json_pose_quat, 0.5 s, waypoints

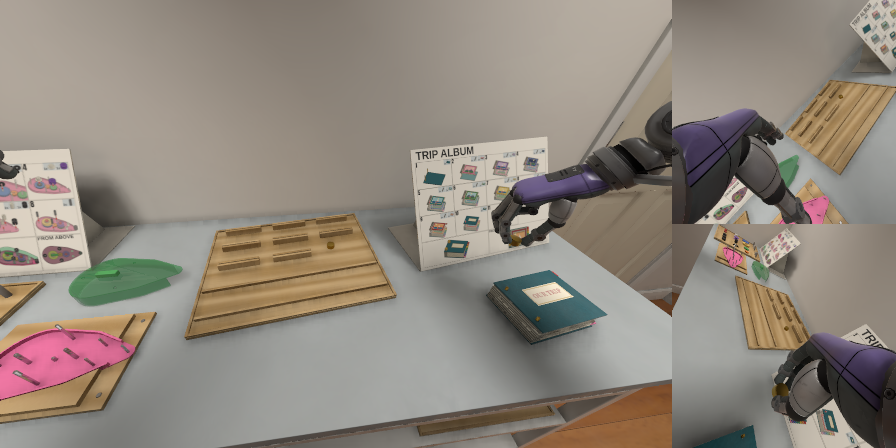R 563 -256 183, 0 0 -100, 30 95 0, 14, tips 15 33 123, 24 61 125, 6 62 124, -10 42 56. L 290 380 362, 0 0 -100, -100 0 0, 96, tips 15 12 123, 21 -106 124, 4 -106 125, -13 -107 122. Base. Head 9 36. Camera 188 14 453, 79 13 -59, 16 -99 0
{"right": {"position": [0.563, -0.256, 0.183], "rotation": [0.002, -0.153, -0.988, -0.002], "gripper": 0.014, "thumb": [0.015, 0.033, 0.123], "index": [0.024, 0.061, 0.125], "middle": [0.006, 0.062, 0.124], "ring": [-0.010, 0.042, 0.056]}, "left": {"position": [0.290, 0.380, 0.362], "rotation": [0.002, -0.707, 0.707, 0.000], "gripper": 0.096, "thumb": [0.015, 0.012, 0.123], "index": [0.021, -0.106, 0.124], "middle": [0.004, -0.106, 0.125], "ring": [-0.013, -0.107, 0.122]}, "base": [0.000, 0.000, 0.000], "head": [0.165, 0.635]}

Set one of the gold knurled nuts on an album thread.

{"right": {"position": [0.560, -0.292, 0.088], "rotation": [0.001, 0.115, -0.993, 0.000], "gripper": 0.000, "thumb": [0.016, 0.048, 0.119], "index": [0.023, 0.056, 0.123], "middle": [0.006, 0.056, 0.122], "ring": [-0.010, 0.043, 0.056]}, "head": [0.163, 0.635]}
